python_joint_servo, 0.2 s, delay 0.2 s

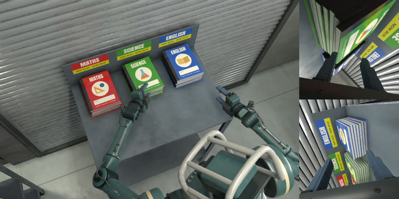R joints -15 45 1 128 19 -36 -63, 476 -297 1024, 93 16 -34, -33 -5 -94, 66. L joints 47 24 -56 80 54 -30 -69, 636 17 993, 64 -64 -43, 58 3 82, 46. Torso joints 485. Base. Camera -15 287 2302, 41 -18 -90, -37 -93 2
right.servo_j([-0.265, 0.783, 0.010, 2.231, 0.323, -0.627, -1.094])
right.gripper.move(0.066)
left.servo_j([0.827, 0.420, -0.974, 1.395, 0.948, -0.517, -1.209])
left.gripper.move(0.046)
torso.move(0.485)
base.move(0.000, 0.000, 0.000)

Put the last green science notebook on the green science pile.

left.servo_j([0.829, 0.422, -0.973, 1.378, 0.967, -0.494, -1.228])
